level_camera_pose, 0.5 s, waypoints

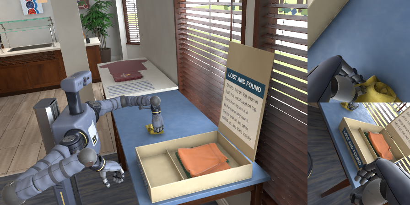R -253 760 974, 0 100 0, 61 0 79, 26, tips 15 26 124, 21 67 125, 4 68 125, -12 67 122, -28 70 109. L -63 898 1679, -4 89 46, -9 -46 88, 0, tips 15 -35 125, 22 -51 126, 4 -49 126, -12 -47 122, -27 -49 109. Base. Camera 938, -3 38 93, 100 9 0
R437690493500600500561500579026t500500500i500500500m500500500r500500500l500500500 L484724670496589546491454588000t500500500i500500500m500500500r500500500l500500500 B500500500

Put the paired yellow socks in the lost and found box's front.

Rt500499500m500501500 L482715683502599488487512598000t506455475i496526487m502513492l500499500
